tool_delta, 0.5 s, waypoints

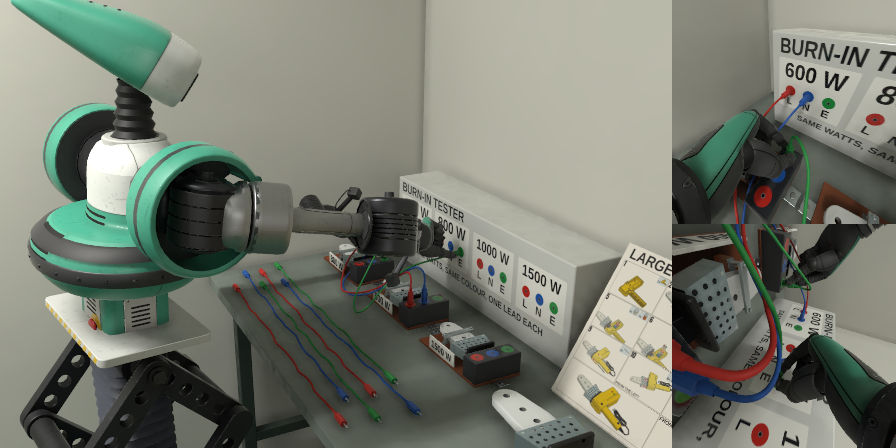R 242 641 1568, 80 48 35, -41 1 91, 0, tips 15 37 124, 16 58 126, 7 43 72, -10 40 63, -21 39 57. L 98 689 1708, 63 77 -11, -26 8 -96, 0, tips 17 -37 124, 16 -57 126, 7 -45 63, -10 -43 56, -22 -42 51. Base. Camera 1559, -1 34 94, 100 2 0

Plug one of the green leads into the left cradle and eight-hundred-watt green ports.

R490495516501500492500t506537479i508462477m500500495r500500495l500501496 L494500508499499499500t503461479i508538477m500500500r500500500l500500500 B500500500
